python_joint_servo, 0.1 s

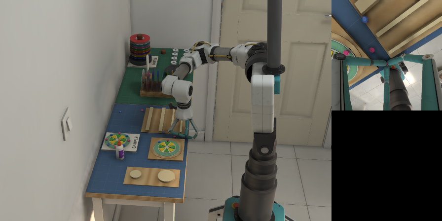R joints 73 41 -85 120 -107 94 46, 361 -90 740, -6 -5 -100, -84 -53 8, 6, tips 0 -7 166, 9 4 167, -9 5 167. Torso joints 269. Base. Camera 109 1666 2099, 16 -81 -56, -98 -20 0
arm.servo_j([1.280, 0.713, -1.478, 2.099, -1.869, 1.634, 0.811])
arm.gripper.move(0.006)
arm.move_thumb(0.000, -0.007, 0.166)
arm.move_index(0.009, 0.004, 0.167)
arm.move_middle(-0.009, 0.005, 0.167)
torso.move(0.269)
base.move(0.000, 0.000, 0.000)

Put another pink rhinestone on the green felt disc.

arm.servo_j([1.286, 0.713, -1.473, 2.102, -1.860, 1.640, 0.812])
arm.gripper.move(0.000)
arm.move_thumb(0.000, 0.002, 0.160)
arm.move_index(-0.006, -0.003, 0.158)
arm.move_middle(0.006, -0.002, 0.158)
